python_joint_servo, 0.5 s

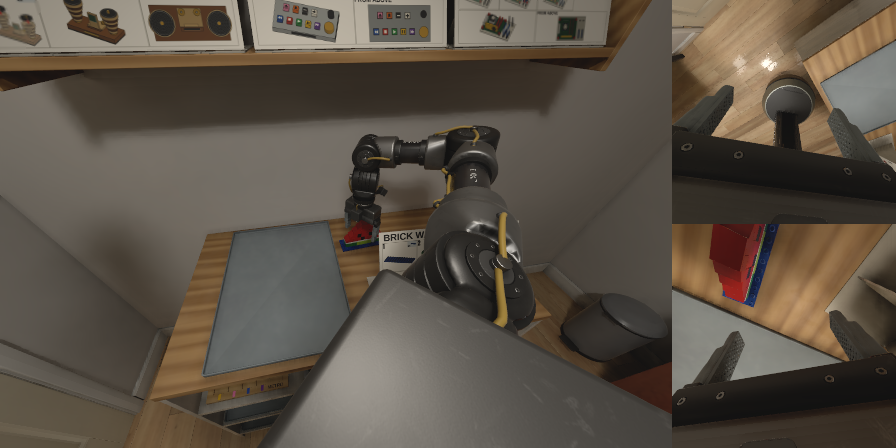R joints 107 84 -117 104 -80 -1 -156, 363 -586 151, 0 0 -100, -100 7 0, 100. L joints 137 6 -134 67 -80 56 137, 586 186 484, 0 0 -100, 0 -100 0, 110. Torso joints 806. Base. Head -54 41. Camera 99 -69 689, 44 -61 -66, -81 -58 0
right.servo_j([1.870, 1.469, -2.036, 1.820, -1.401, -0.016, -2.729])
right.gripper.move(0.100)
left.servo_j([2.386, 0.098, -2.335, 1.162, -1.390, 0.985, 2.395])
left.gripper.move(0.110)
torso.move(0.806)
base.move(0.000, 0.000, 0.000)
head.move(-0.950, 0.721)

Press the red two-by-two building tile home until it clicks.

right.servo_j([1.933, 1.287, -2.085, 1.983, -1.381, 0.022, -2.399])
left.servo_j([2.386, 0.098, -2.333, 1.163, -1.390, 0.984, 2.397])
head.move(-0.948, 0.721)
